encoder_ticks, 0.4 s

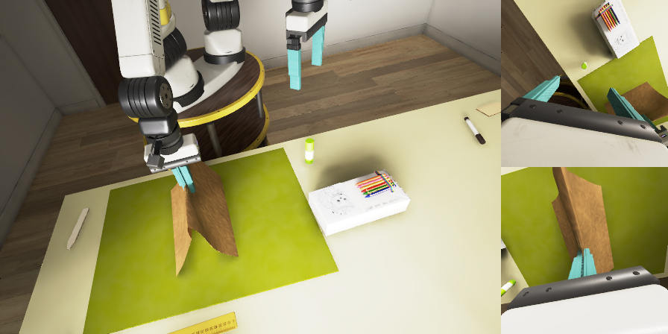R joints 2 24 -48 122 21 36 -19, 389 -445 147, 0 1 -100, -70 -72 -1, 2. L joints -39 30 -9 88 -4 68 33, 548 -110 315, 0 0 -100, 0 -100 0, 110. Camera 820 -700 663, -46 53 -72, 83 54 -13
2074,2327,1502,3438,2288,2454,1833,2,1606,2385,1949,3048,2003,2817,2421,110

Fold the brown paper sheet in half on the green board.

2074,2328,1504,3439,2290,2452,1834,0,1606,2385,1949,3048,2003,2817,2421,110
